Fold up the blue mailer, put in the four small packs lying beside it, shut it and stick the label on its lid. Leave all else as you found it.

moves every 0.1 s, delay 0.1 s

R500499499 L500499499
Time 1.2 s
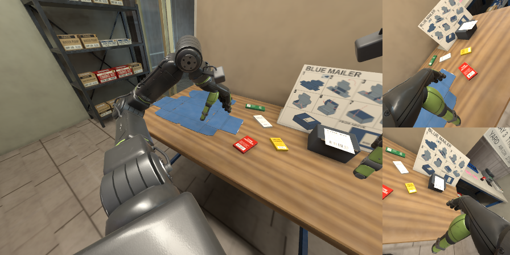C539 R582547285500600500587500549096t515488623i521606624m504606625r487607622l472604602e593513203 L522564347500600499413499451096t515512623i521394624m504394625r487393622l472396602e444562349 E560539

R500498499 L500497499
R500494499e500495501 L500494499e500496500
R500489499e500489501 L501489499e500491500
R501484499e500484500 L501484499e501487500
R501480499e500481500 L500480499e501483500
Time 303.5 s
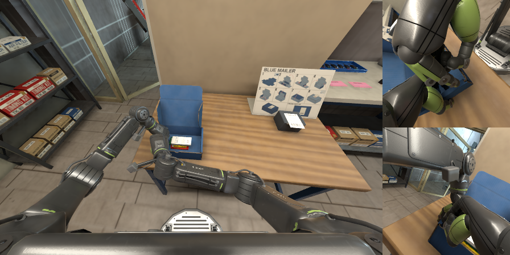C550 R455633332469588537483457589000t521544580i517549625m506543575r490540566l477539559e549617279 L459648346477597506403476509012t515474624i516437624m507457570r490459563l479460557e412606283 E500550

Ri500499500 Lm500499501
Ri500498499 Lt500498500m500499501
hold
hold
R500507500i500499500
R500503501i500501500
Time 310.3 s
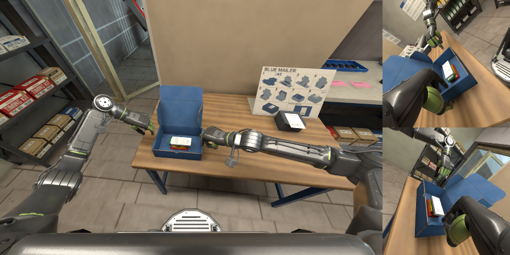C550 R514626330470593521423463552000t521544580i517548625m506543575r490540566l477539559e615579276 L446624345512599510401511509019t515477625i516430626m507456574r490460566l478461560e401603277 E500550

R526476499i500501500e517467489 L477483499
R526478500i500502501 L492494499
R517486500i500502501
L501499500
hold
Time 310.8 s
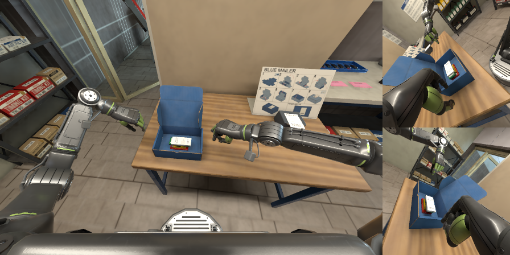C550 R526617330470593521423463552000t521544580i518547624m506543575r490540566l477539559e623565270 L438618345512599510401511509019t515477625i515430626m507456574r490460566l478461560e396598277 E500550

L500499499
R500499499
hold
hold
L500498498
hold
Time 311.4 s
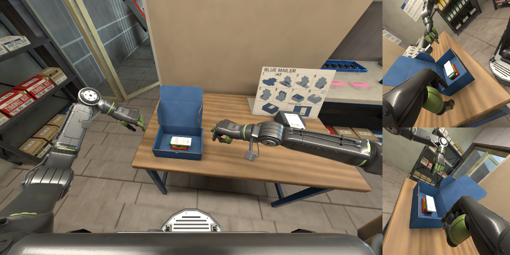C550 R526617330470593521423464552000t521544580i518548625m506543575r490540566l477539559e623565270 L438618345512599510401511510019t515477625i515430626m507456574r490460566l478461560e396598277 E500550

L500499498
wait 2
Lt500501500i500498500
Lt500508501i501490501m499499511r500501505l501500501
Lt500520501i501481501m498491531r499499525l502503513
Lt500529500i504472500m497463547r498473550l499491537
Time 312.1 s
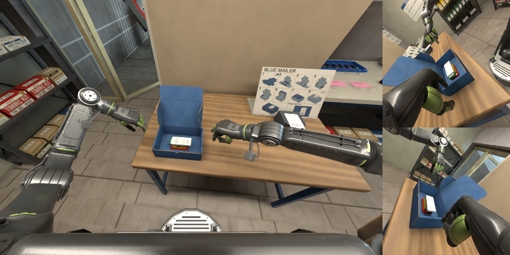C550 R526617330470593521423464552000t521544580i518548625m506543575r490540566l477539559e623565270 L438618345512599510401511509032t515485626i516420627m506456587r490462574l479462563e396598277 E500550

Lt500527497i504478498m497441538r496446550l493460547
Lt500517497i505484497m499447519r499436529l491434528
Lm501474503r500463508
Lm501489499r501482498l499473495
Lr500493498l501491496
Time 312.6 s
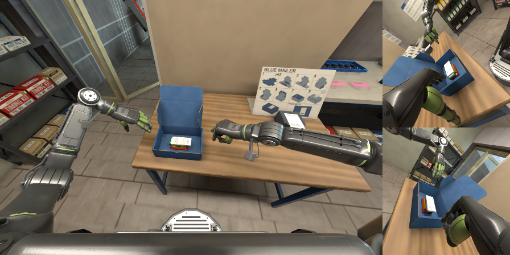C550 R526617330470593521423464552000t521544580i518548625m506543575r490540566l477539559e623565270 L438618345512599510401511510096t515512623i521396625m504397625r488399623l471399604e396598277 E500550

Rt500501502i499503501 Ll501496498
Rt499499518i498517504m499501511r500499505l500499501 Lm500499500l500497498
Rt497481538i500537504m498512532r499502526l501497515
Rt495458541i502546500m498541547r498529551l499510539
Rt495447525i504541496m498555539r498557550l495543547
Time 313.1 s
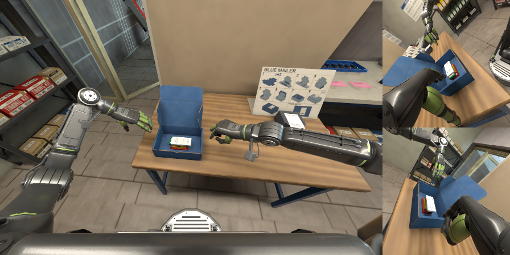C550 R526617330470593521423464552024t518528617i517580629m505555607r489542594l478536577e623565270 L438618345512599510401511510096t515512623i521395625m504393625r488394622l473398604e396598277 E500550

Rt497462507i504525495m500545518r499557529l493565528
Rt499480498i503514497m500528503r500537506l495554505
Ri502507498m500513499r500519498l500523495
Rr499511498l500510495
Rl500505497
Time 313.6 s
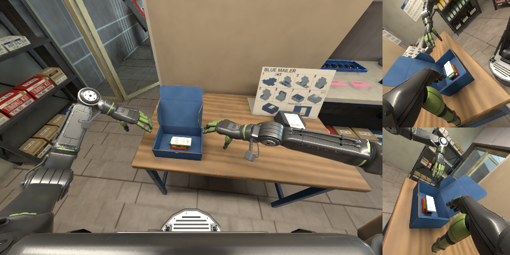C550 R526617330470593521423464552096t515488623i521605624m504606625r488605622l472600605e623565270 L438618345512599510401511510096t515512623i521395625m504393625r488394622l473399604e396598277 E500550

Ri500499500m500499500r500500499l500503499 Lt500499500i500502500m500502500r500501500l499500500
R505497505495505504500t500511501i500488501m500488500r500488500l500493504 L498496503494494497500t500489501i500512501m500513500r500512500l500511505
R513493514486513511500i500487501r500487500 L494491510485483493500t500485501l500511505
R518490521481518515500t500514501i500487500m500488500r500487500l500490505 L491488515480476491500t500485501i500509499m500513500r500511500l500511504
R519490522480519516500t500512500i500488500m500488500r500488500l500489503 L491489515479475491500t500487500i500508499m500512500r500511500l500505501
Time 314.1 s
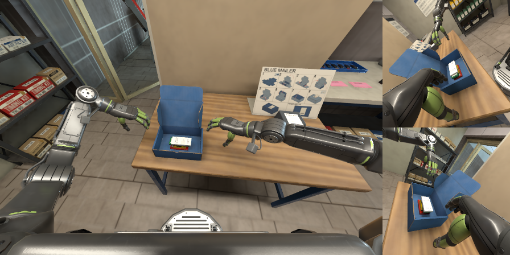C550 R530615335460591510438465570078t515500624i521592625m504594625r487594621l472595607e624563269 L436615348520598495403519486076t515498624i521408626m504406625r488405622l472410609e398596280 E500550

R518489521480519516500t500502500i500499500m500499500r500494500l501494502 L491489515478474490500t500494500i500509500m500506500r500511500l500504500
R518490521480519516500t500512500i500494500m500496500r500494500l500495501 L490488515477473490500t500495500i500505500m500505500r500504500
R516491522480519516500t500504500i500497500m500495500l500498500 L490489515477473490500t500496500m500501500r500503500
R513494522479520517500m500495500 L492490516477472490500t501488500i500504500m500503500
R509496523479520516500m500499500 L495493517477473490500t500496500i500503500m500501500
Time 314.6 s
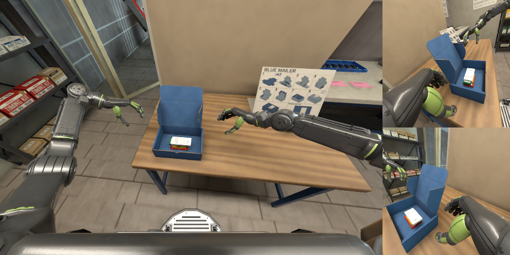C550 R538610347434575496477485596059t515510625i521584625m504585625r488584621l472586609e624563269 L432609356546583470427516433058t515488624i521416625m504414625r488415622l472414609e399593285 E500550

R505498523480519515500t500514499i500492500m500498500 L497495516479474490500t501489499i500508500m500504500
R499500524481518515500t500501500i500499500m500499500e491500516 L500497516480475491500t500506500i500499500m500501500
R495503525481518515500t500509499i500495500m500495500e488499520 L502499516480477492500
R490504525482518515500t500493500i500504500m500499500 L506501516481477492500t499508500
R487505524483517514500 L509503517481477491500
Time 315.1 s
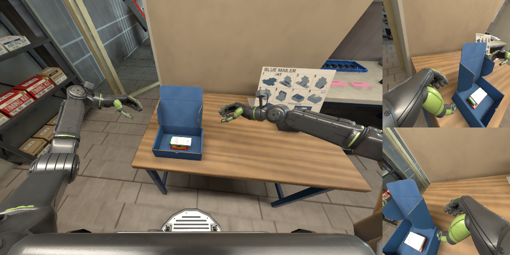C550 R536610361414551498510520597049t515517624i521580625m504582625r488584621l472586609e619563277 L434607366573561468466492406057t515489624i521417625m504417625r488416622l472414609e401593286 E500550

R480503518487513510500 L513505517480477491500
R473500510494507505500 L516504517481477491500
R476499504 L522502512486482493500
L529500504492490497500
R499498499500500500500 L526499499497496499500
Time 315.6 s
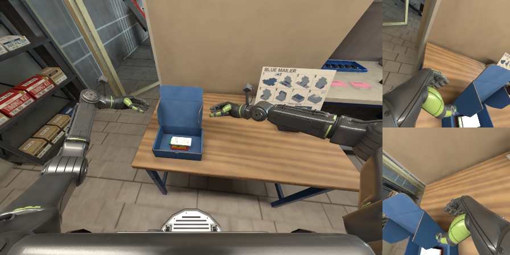C550 R526611367410543503519533593057t515511624i521583625m504583625r488584621l472586609e613562286 L445609374588542480496466406058t515489624i521417625m504416625r488416622l472414609e406598285 E500550

L514499498
R500499498
hold
hold
hold
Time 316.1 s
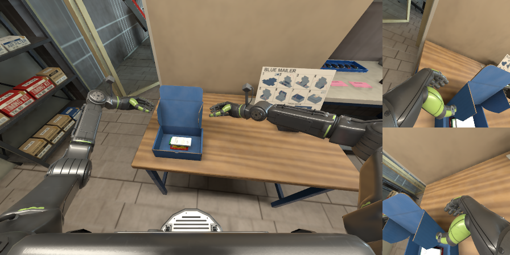C550 R526611367410543503519533593057t515511624i521583625m504583625r488584621l472586609e613562286 L449609374589542481496465406058t515489624i521417625m504416625r488416622l472414609e407600285 E500550

R493498500e495496506 L507498499
R487498502500501500500 L514498500
R484498502 L517499499500501500500
R485499501 L516499498
R485499500 L515498497
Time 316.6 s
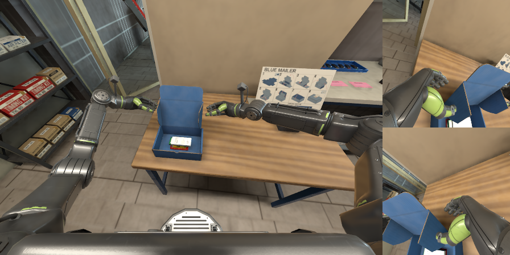C550 R520611368410542503519533592057t515511624i521583625m504583625r488584621l472586609e609562289 L455609374589542480496465406058t515489624i521417625m504416625r488416622l472414609e409601285 E500550

R485499499 L515498496
R485498498 L515498496
R486498498 L514499496
R490499498 L509498497
Rt500499500
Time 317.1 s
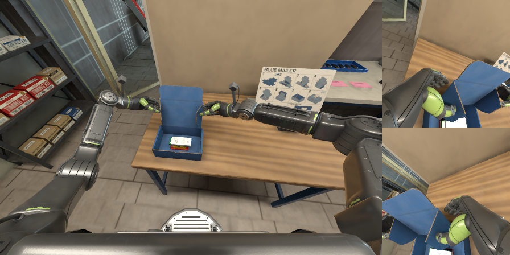C550 R513610368410543503519533592057t515511624i521583625m504583625r488584621l472586609e606565292 L462609372589542480496465406058t514489624i521417625m504416625r488416622l472414609e411603285 E500550

hold
hold
Re499504500 Lt501501501
Re500513497 Lt501500500
Re499522495
Re498528493
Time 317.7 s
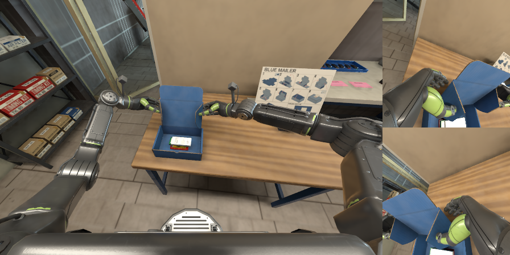C550 R513610368410543504519533592058t515510624i521583625m504583625r488584621l472586609e606570290 L462608372589542480496465406058t515490624i521417625m504416625r488416622l472414609e411603285 E500550

R499499498e496529492
Re494529492
Re492529493
Re490530493
Re488529492
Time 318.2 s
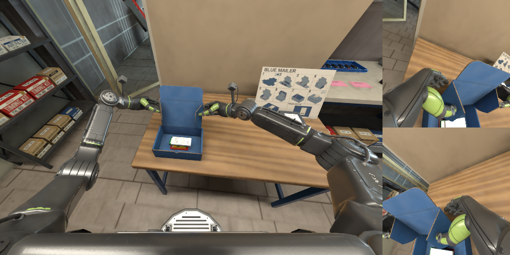C550 R512610368410543504519533592058t515510624i521583625m504583625r488584621l472586609e604582287 L462608372589542480496465406058t515490624i521417625m504416625r488416622l472414609e411603285 E500550

R499499499500499500500t500501500e485529492
R499499499e482529493
Re480529492
Re478528492
R499499499e475527493
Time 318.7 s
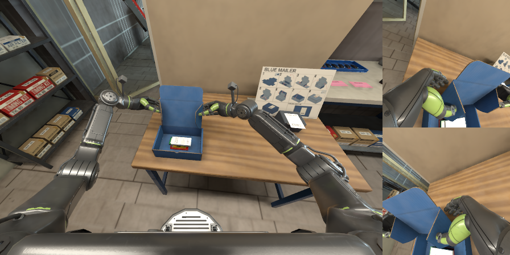C550 R513610368410543503519533592058t515510624i521583625m504583625r488584621l472586609e594601281 L462608372589542480496465406058t515490624i521417625m504416625r488416622l472414609e411603285 E500550

Re472526493
Re469524493
R499499498e467521494
Re465519495
R499499499e463517496
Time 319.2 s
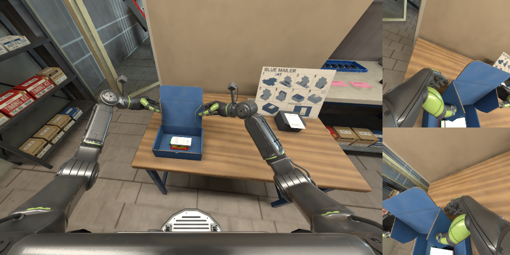C550 R513610368410543503519533592057t515511624i521583625m504583625r488584621l472586609e577614277 L462608372589542480496465406058t515490624i521417625m504416625r488416622l472414609e411603285 E500550

R499499499t500499500e469511497
Re484504499
hold
hold
hold
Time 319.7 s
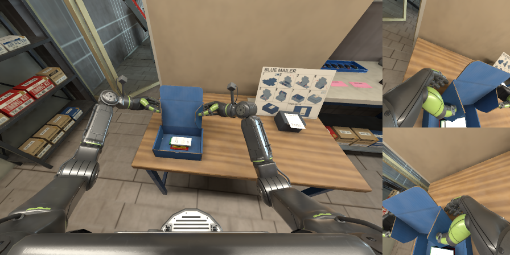C550 R513611368410543503519533592058t515510624i521583625m504583625r488584621l472586609e570617276 L462608372589542480496465406058t515490624i521417625m504416625r488416622l472414609e411603285 E500550

R498497499500497495500t500502500i500498500m500498500r500498500l500497500 L505498497501503505500t500497500i500502500m500502500r500502500l500503500
R495497500500495491500t500505500i500495500m500495500r500495500l500494500 L510497496502505509500t500494500i500505500m500505500r500505500l500506500
R495497501500497493500m500495500r500495500 L510496498502504507500
R494499501t500505500i500495500m500495500r500495500l500495500e503494507 L509498499t500495500i500505500m500505500r500505500l500505500
R493499501t500499500i500495500m500495500r500495500l500495500e505495505 L508499500t500496500i500505500m500505500r500505500l500506500
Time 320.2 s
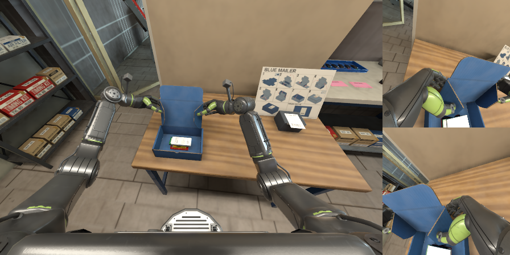C550 R510610368414551499518532593049t515514624i521578625m504578625r488579621l472580609e570614280 L465608372583550477494467406047t515484624i521422625m504421625r488421622l472420609e412601287 E500550

R494500501t500498500i500495500m500495500r500495500l500494500e503496505 L508500500t500502500i500505500m500505500r500505500l500506500
R495500501i500495500m500495500r500495500l500495500 L507500500i500505500m500505500r500505500l500506500
R496499501i500495500m500495500r500495500l500495500 L506500499i500505500m500505500r500505500l500505500
R496499501i500495500m500495500r500495500l500495500 L506499499i500505500m500505500r500506500l500505500
R496499500i500495500m500495500r500495500l500495500 L506499499i500505500m500505500r500506500l500505500
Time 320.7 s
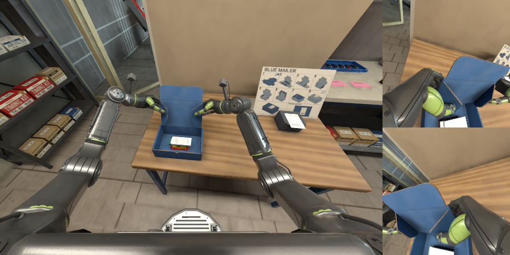C550 R507610369414551499518532593043t514512624i521570626m504570625r488571621l472571609e571613282 L468608372583550477494467406041t514486624i521430625m504429625r488429622l472429609e413601287 E500550

R496499500i500495500m500495500r500495500l500495500 L505499500i500505500m500505500r500506500l500505500
R497499500i500495500m500495500r500495500l500495500 L503499500i500505500m500505500r500506500l500505500
R498499500i500494500m500495500r500495500l501495500 L502499500i500505500m500505500r500506500l500505500
R498499500i500494500m500495500r500495500l501495500 L503499500i500506500m500505500r500506500l500505500
R499499500i500494500m500495500r500495500l500495500 Li500506500m500505500r500506500l500505500
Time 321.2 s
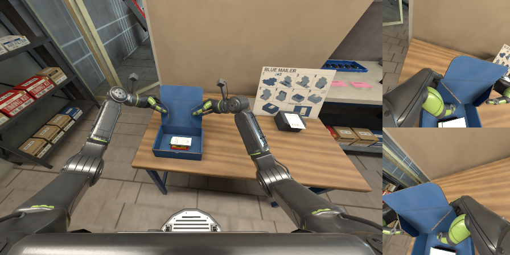C550 R506610370414550499518532593036t514512624i521563626m504563625r488564621l472564609e570612282 L470609372583550477494467406035t514486624i521436626m504436625r488437622l472436609e414601288 E500550

R501499500i500494500m500495500r500495500l500495500 L502499499i500506500m500505500r500500499l501505500
R501499500i500494500m500495500r500495500l500495500 L501499499i500502500m500505500l501500500
Ri500494500m500495500r500495500l500495500 L501499499m500505500
Ri500494500m500494500r500495500l500495500 Lt501487499i500505498m500501499r500501500l500501500
R501499499i500499499m500494499r500495500l501500500 Lt502471495i499513495m500504497l500501500
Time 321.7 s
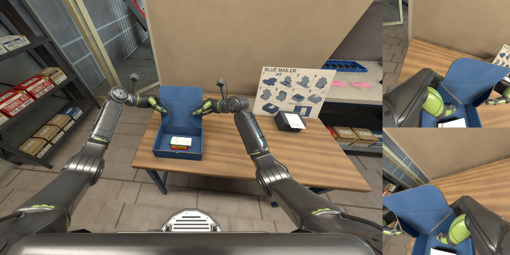C550 R506611370414551499518532593030t514511624i521555626m504556626r488557622l472557609e569612283 L470609373583550477494467406031t514487624i521441626m504442626r488438621l473439609e415601288 E500550

Rt501514499i499495498m500498499r500492500l501499500 Lt504460489i499519492m500507496r500503499l500502500
Rt503530495i499488494m500497497r500494500l501498499 Lt504466488i499519491m500508496r500504499l500502499
Rt504541489i498482492m501493496r501495498l500498499 Lt502476491i498522490m500510497
Rt504535488i498482490m501492495r502491495 Lt502477491i498523490m501510497
Rt503529488i497481490m501490496r502490495 Lt503476490i499525489m501512496r500502500
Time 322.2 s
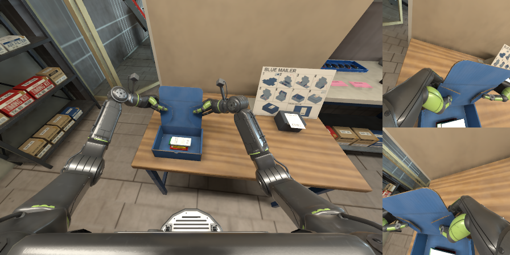C550 R506611370414551499518532593004t516530622i522548624m505550623r488551622l473554608e569612283 L470609373583550477494467406003t515466622i520449624m504447624r488442620l472442608e415601288 E500550

R501498497504500501500t503529488i496478489m500490497r501492496 L500498496504500498500t503472488i498526488m501512495
R500498494511500502500t503530488 L500498492510499496500t503470487m500512495r500502500
R499497488516500503500r501492496 L501497486515499495500
R498497481520500505500i497478488 L500497481518500493500t503469486r500502499
R498499478522498507500 L500499477521500492500
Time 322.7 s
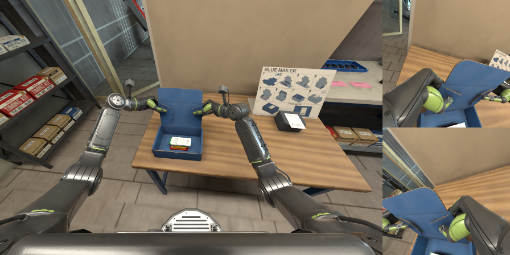C550 R506609366412546510517511598003t516529623i521546624m504547624r488547620l473555608e571619273 L469608369588546488493487401002t515468623i521452625m502451624r488445620l472442608e413609279 E500550

R497501478523495508500 L500501476523500491500
R497503478524494508500t502532487m501493496r501496498 L500504476522501491500
R497505478524493508500r500498499 L501507477521502491500
R497506481521493507500 L501508480520502492500
R498508484517495506500 L501510483517502493500
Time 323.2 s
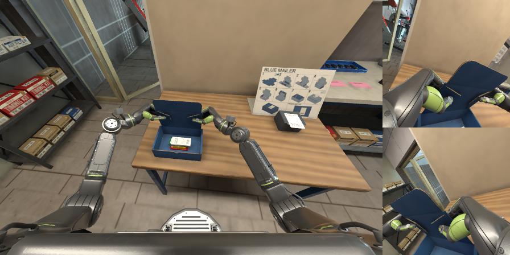C550 R504610356405528516507470595002t516528623i521545624m503545623r488545619l473555608e581622260 L468608359594533503494529404002t515469623i521452625m502451624r488446619l472442608e417621261 E500550

R498509486515496505500e488510483 L502511485516502494500
R498510486517496504500 L502513484517502494500
R497511484519496504500 L502515484518503493500t501468486m503510495
R498512486519496504500t501533486r500499501 L502516486517504493500e517506494
R498511489516496503500e472506492 L503515489515504495500e508503497
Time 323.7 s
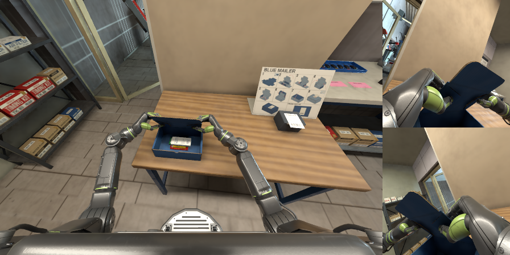C550 R504613349403517517504441581002t516528623i521545624m503545622r488545619l473555608e567629251 L467612351598518508496559419002t515469623i521452625m502451624r488446619l472442608e426627256 E500550

R498509493512497503500e487502497 L504513493511503496500e505501500
R499506496508498502500t501533486m502494497r501497499e495501500 L504510496506502497500
R499504498e497500501 L504507498503502499500
Re498500501 Lt500468486m503511494
hold
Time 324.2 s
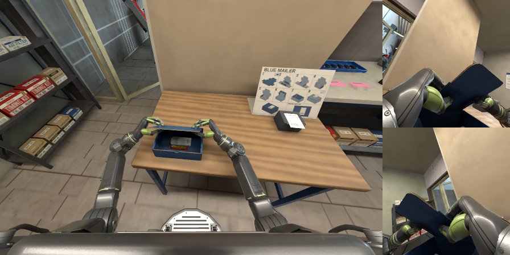C550 R504616346402513517503431573002t515528623i521545624m505545623r488546621l473555608e564630250 L466614348599513508496569428002t515469623i521452625m502451624r488446619l472442608e427627255 E500550

R499500500500499501500
hold
Lt499471489i498521489m502510495
Lt499486496i499510496m501505498
Lt500501500i500499500m500499500
Lt500502500i500497501m500497500r500497500l500497500
Lt500504500i500493502m500496500r500495500l500495500
Lt500512500i501479501m499481502r500490501l499488501
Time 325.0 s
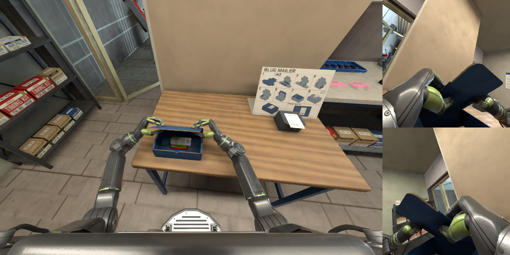C550 R504616346402513516503431573002t515528623i521545624m505545623r488546621l473555608e564629250 L467614348599513507496569428006t515471623i521450625m503449624r488446619l472442608e427627255 E500550

Lt500525500i501469498m499469500r500477502l499480502
L501499499t501535499i500462497m501466500r500469503l498471500
Lt501538496i499469498m502471499r500474502l499474497
Lt503530494i499482500m502482500r500482500l501485496
Lt501514496r500489499l502492497
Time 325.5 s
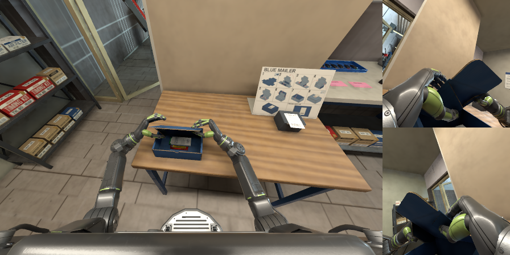C550 R504615346402512516503431573002t515528623i521545624m505545623r488545621l473555608e564629249 L467615348599513507496569427091t516513622i521406625m504408625r488411623l470407608e428627255 E500550

Rt500533486m500493496 Lt499495502
Lt498488504i500501500
L497500496t498488504
L493501491t498490503
L488502491t499492502
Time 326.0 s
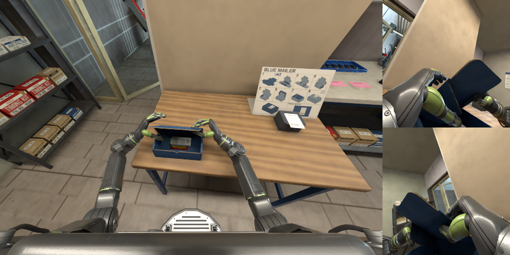C550 R503615346402512516503431573002t515528623i521545624m503545623r488545621l473555608e564629249 L467615348599513507496569427095t516513623i521403625m504402625r488402622l472403606e428627255 E500550

L486502494
L481501497496496503500t500496501
L476500498491492509500t500501500
Rt500533486m502492495 L473498498487491513500
L473497499485492513500t500499500
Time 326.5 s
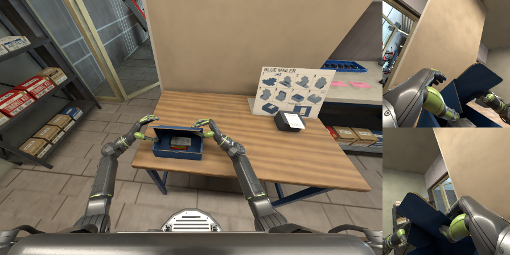C550 R503615346402512516503431573002t515528623i521545624m503545623r488545621l473555608e564629249 L456617345596523513496561421089t515506625i521403625m504402625r488402622l472403606e418626247 E500550

L474493499484493513500t501497500
L474488498484494513500
L472474502487494517500
L470456511492494524500
L474447516496494528500
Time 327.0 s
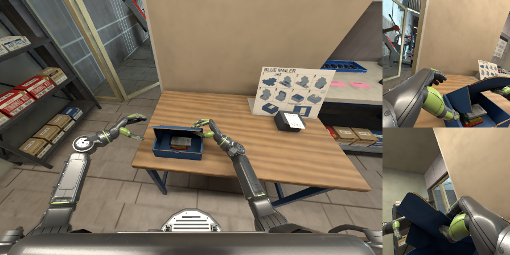C550 R504615346402512516503431573002t515528623i521545624m505545623r488545621l473555608e564629250 L441611346583554514493536407086t515504625i521403625m504402625r488402622l472403606e393611246 E500550

L482450515497494528500
L503461510497495526500
L528472505497495524500
L549483501497495522500
L562489498498495520500
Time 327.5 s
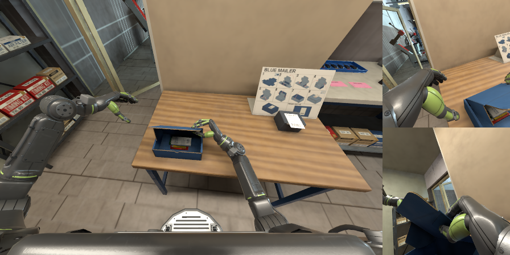C550 R504615346402513516503431573002t515528623i521545624m505545623r488545621l473555608e564629249 L441592352545588516487524404086t515504624i521403625m504402625r488402622l472403606e384592265 E500550

L568492497498496519500
Rt499532486i497480488 L569493497498496520500
L568494496498496519500
L566496494498496517500
L560501492499498512500
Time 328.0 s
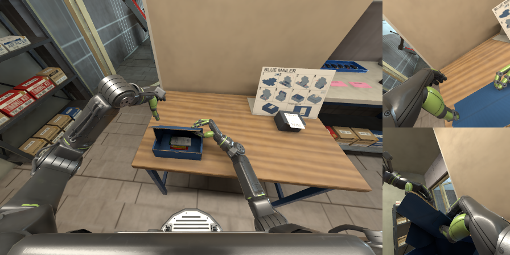C550 R503615346402512516503431573002t515528623i521545624m505546623r488545621l473555608e564629249 L475589350509598516488517402086t515504624i521403625m504402625r488402622l472403606e412589297 E500550

L554507489499499506500
L536508490
L514503495
hold
hold
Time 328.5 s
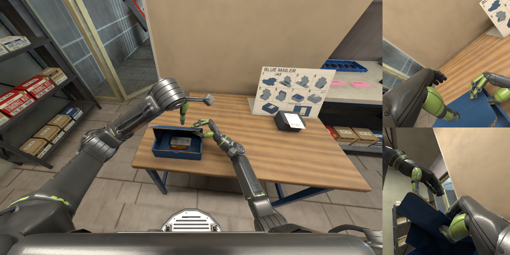C550 R503615346402512516503431573002t515528623i521546624m505546623r488546621l473555608e563629249 L493591346500599515489515402086t515504624i521403625m504402625r488402622l472403606e426589302 E500550

hold
hold
hold
L500500500
hold
hold
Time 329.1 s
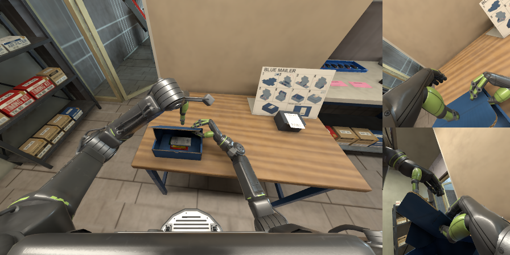C550 R503615346402512516503431573002t515528623i521546624m505546623r488546621l473555608e563629249 L494592346501599514489514402086t515504624i521403625m504402625r488402622l472403606e426589302 E500550

L499502491502500500500
L498505484503499499500
L498510481
L499514483499500500500
L499519488495500501500
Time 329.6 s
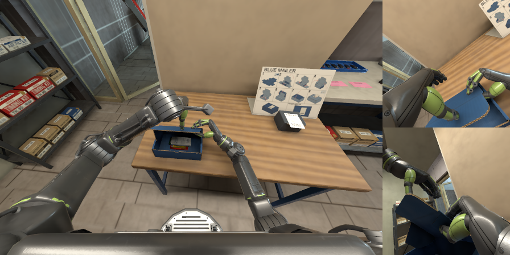C550 R503616346402513516503431573003t514527623i521545624m505545623r488546621l473555608e563629249 L493596340502599517490517402083t516501625i521403625m504402625r488402622l472403606e424593299 E500550

R500499500t499533487i497481490 L499521492493500501500t499503499
L499523497491500501500t498504499
Rt501534486i497484491 L500525501488500501500t497504499
Rt503535486i498486492r502493497 L500531509477500502500
Rt505536486i498488493r502491496 L500535515467500503500t496501500e516490511
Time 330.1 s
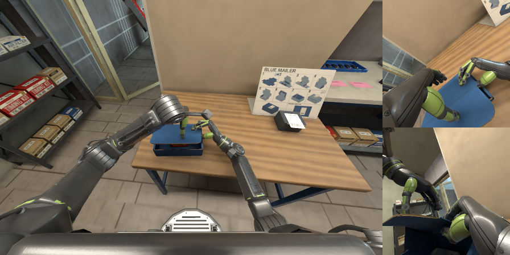C550 R503617346402513516503431573002t509525623i520540622m505545623r487550623l473555609e563630249 L493608339499600492490492401090t517508624i521403625m504402625r488402622l472403606e427597298 E500550

Rt507536486i498490495r502489495 L500524512475500502500e511488511
Rt509537486i499492496 L500509505491500501500t497493501
Rt510537486l500499500 L499503499t497489502
Rm500493496 Lt498487502
Rt511538485 Lt498492503i500495500m500495500r500495500l500495497
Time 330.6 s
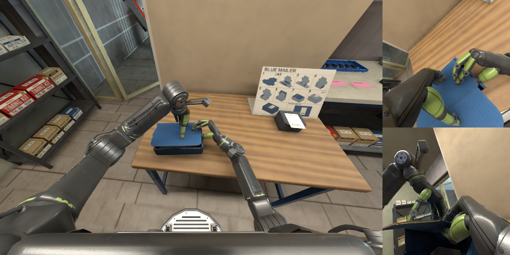C550 R503616346402513516503431572002t508525623i520539621m505544622r486550623l472555609e563629249 L493614341497595468490468406094t514512623i521403625m504402625r488402622l472403606e430593300 E500550

Rt512538485r503489494l499499500 L497502499500497500500t498496502i500491499m500491500r500493500l500493496
L495501498498494500500t499496502r500493500e495497501
Rt513538485i499493496r504489494 L496501496497493500500r500495500l499494497e495495502
R500498500m500494496l500498500e507498503 L497503494497493500500e496496501
R500498501501500500500e507497505 L499504495500495500500t500497501e495497500
